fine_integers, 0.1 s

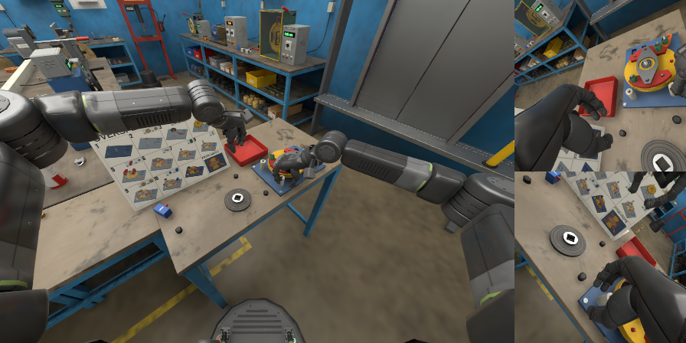R 494 -109 100, 1 1 -100, 53 85 1, 30, tips 15 24 125, 24 69 125, 6 69 125, -10 41 66, -21 39 60. L 562 66 214, 0 1 -100, -93 37 0, 30, tips 15 -24 124, 24 -69 125, 6 -70 125, -10 -40 66, -22 -39 60. Base. Head 0 45. Camera 76 -8 577, 70 0 -71, 0 -100 -1
49409,-10879,9958,8570,30156,131,3042,1543,2372,12470,2361,6887,12499,641,6941,12492,-962,4055,6618,-2100,3867,5982,56236,6551,21386,-17615,25985,85,2993,1487,-2447,12436,2381,-6916,12497,609,-6964,12541,-1023,-3980,6623,-2166,-3867,5957,0,0,0,-16,7860

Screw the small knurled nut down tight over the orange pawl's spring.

49430,-10656,9961,8566,30143,82,3036,1551,2342,12470,2366,6894,12497,642,6949,12488,-966,4063,6552,-2076,3860,5984,56257,6792,21394,-17626,25995,46,2996,1414,-2409,12437,2378,-6920,12495,607,-6983,12547,-1030,-3983,6617,-2121,-3916,5926,-1195,4729,604,-14,7860
